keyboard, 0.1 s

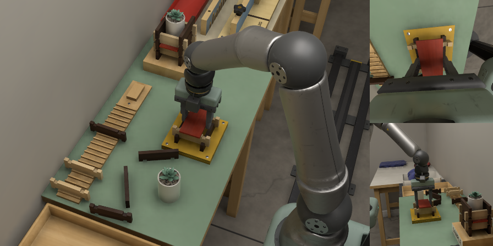R 57 1063 929, 0 100 0, 93 0 -37, 57. Camera 1135, 2 76 65, 100 -2 0

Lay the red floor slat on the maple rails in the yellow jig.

> f1 x10
